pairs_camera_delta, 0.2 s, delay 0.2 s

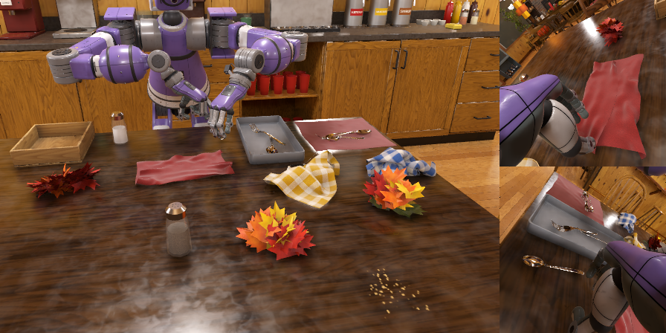R -176 -155 1302, 1 90 44, 99 5 -12, 32, tips 16 15 109, 16 79 109, 6 43 74, -10 40 66. L -81 -104 1146, -3 91 40, 61 -31 73, 30, tips 15 -24 124, 21 -70 126, 4 -70 125, -13 -71 121. Base. Camera 1258, 0 -90 -44

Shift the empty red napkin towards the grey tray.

R: position x=-42 y=-3 z=-39 rotation rx=+0.0 ry=+13.4 rz=+6.3 grip=-1 thumb thumb_x=+0 thumb_y=+0 thumb_z=+0 index index_x=+0 index_y=+0 index_z=+0 middle middle_x=+0 middle_y=+0 middle_z=+0 ring ring_x=+0 ring_y=+0 ring_z=+0 | L: position x=-1 y=-4 z=+6 rotation rx=+0.4 ry=-6.3 rz=-2.9 grip=+1 thumb thumb_x=+0 thumb_y=+0 thumb_z=+0 index index_x=+0 index_y=+0 index_z=+0 middle middle_x=+0 middle_y=+0 middle_z=+0 ring ring_x=+0 ring_y=+0 ring_z=+0 | base forward=+0 left=+0 turn_left=+0.0
